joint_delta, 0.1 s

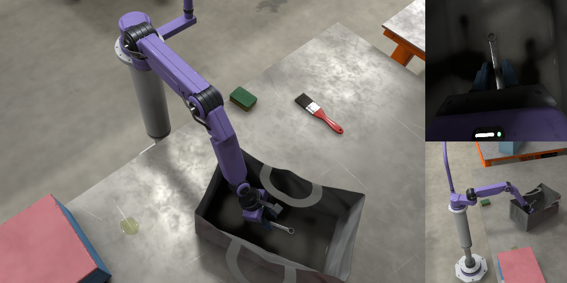R joints 22 -20 80 71 -84 -16 -122, 676 -10 21, 50 26 -83, 46 -89 0, 30. Camera 774 -363 1045, -37 34 -86, 65 76 2

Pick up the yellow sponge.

hold
